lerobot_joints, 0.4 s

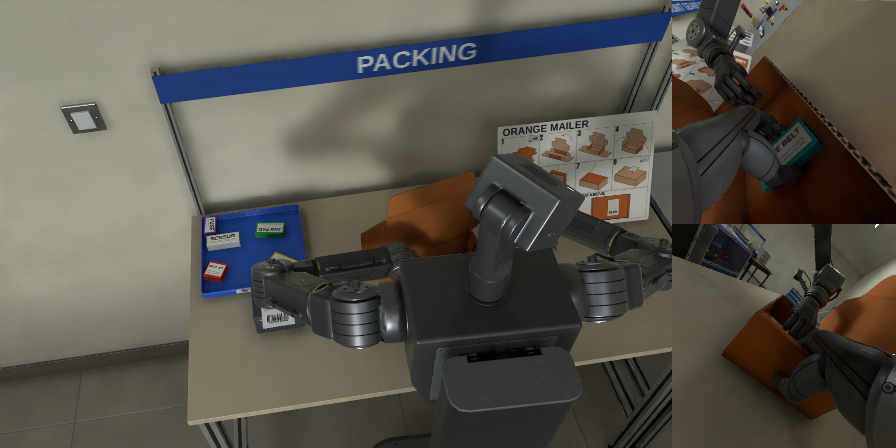R joints 40 52 -64 90 120 -64 -91, 408 -152 30, -7 32 -95, -23 92 32, 4, tips 13 33 101, 19 49 104, 4 50 103, -11 52 101, -23 60 91. L joints 51 38 -90 117 44 -47 11, 354 -3 16, 2 0 -100, -28 96 -1, 39, tips 12 -15 104, 17 -67 105, 3 -66 105, -11 -66 102, -23 -64 91. Torso joints 766. Base. Camera -503 255 1327, 65 -2 -76, -9 -99 -5
{"right_j1.pos": 40.3, "right_j2.pos": 51.7, "right_j3.pos": -64.3, "right_j4.pos": 90.3, "right_j5.pos": 119.6, "right_j6.pos": -63.9, "right_j7.pos": -91.2, "right_grip.pos": 5, "right_thumb_x.pos": 13.4, "right_thumb_y.pos": 33.2, "right_thumb_z.pos": 101.3, "right_index_x.pos": 18.6, "right_index_y.pos": 49.3, "right_index_z.pos": 103.9, "right_middle_x.pos": 3.9, "right_middle_y.pos": 50.4, "right_middle_z.pos": 103.5, "right_ring_x.pos": -10.6, "right_ring_y.pos": 52.0, "right_ring_z.pos": 101.3, "right_little_x.pos": -22.6, "right_little_y.pos": 59.8, "right_little_z.pos": 91.2, "left_j1.pos": 50.9, "left_j2.pos": 37.6, "left_j3.pos": -89.7, "left_j4.pos": 117.1, "left_j5.pos": 43.9, "left_j6.pos": -46.7, "left_j7.pos": 11.2, "left_grip.pos": 48, "left_thumb_x.pos": 12.5, "left_thumb_y.pos": -15.1, "left_thumb_z.pos": 103.9, "left_index_x.pos": 17.4, "left_index_y.pos": -66.7, "left_index_z.pos": 105.0, "left_middle_x.pos": 2.9, "left_middle_y.pos": -66.3, "left_middle_z.pos": 104.7, "left_ring_x.pos": -10.7, "left_ring_y.pos": -65.9, "left_ring_z.pos": 102.1, "left_little_x.pos": -23.4, "left_little_y.pos": -64.0, "left_little_z.pos": 91.3, "t1.pos": 766.4, "forward.pos": 0.0, "left.pos": 0.0, "turn_left.pos": 0.0}

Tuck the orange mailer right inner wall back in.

{"right_j1.pos": 38.6, "right_j2.pos": 50.0, "right_j3.pos": -64.0, "right_j4.pos": 86.1, "right_j5.pos": 120.8, "right_j6.pos": -64.3, "right_j7.pos": -94.6, "right_grip.pos": 8, "right_thumb_x.pos": 14.2, "right_thumb_y.pos": 30.9, "right_thumb_z.pos": 102.2, "right_index_x.pos": 22.3, "right_index_y.pos": 50.1, "right_index_z.pos": 103.9, "right_middle_x.pos": 3.5, "right_middle_y.pos": 51.4, "right_middle_z.pos": 103.0, "right_ring_x.pos": -10.6, "right_ring_y.pos": 53.2, "right_ring_z.pos": 101.5, "right_little_x.pos": -21.9, "right_little_y.pos": 59.8, "right_little_z.pos": 91.0, "left_j1.pos": 50.7, "left_j2.pos": 37.2, "left_j3.pos": -89.9, "left_j4.pos": 116.1, "left_j5.pos": 44.2, "left_j6.pos": -46.4, "left_j7.pos": 10.9, "left_grip.pos": 30, "left_thumb_x.pos": 14.3, "left_thumb_y.pos": -38.1, "left_thumb_z.pos": 98.9, "left_index_x.pos": 17.4, "left_index_y.pos": -54.0, "left_index_z.pos": 103.3, "left_middle_x.pos": 3.5, "left_middle_y.pos": -59.8, "left_middle_z.pos": 103.8, "left_ring_x.pos": -10.1, "left_ring_y.pos": -62.4, "left_ring_z.pos": 101.5, "left_little_x.pos": -23.3, "left_little_y.pos": -63.0, "left_little_z.pos": 91.3, "t1.pos": 764.7, "forward.pos": 0.0, "left.pos": -0.1, "turn_left.pos": 0.0}
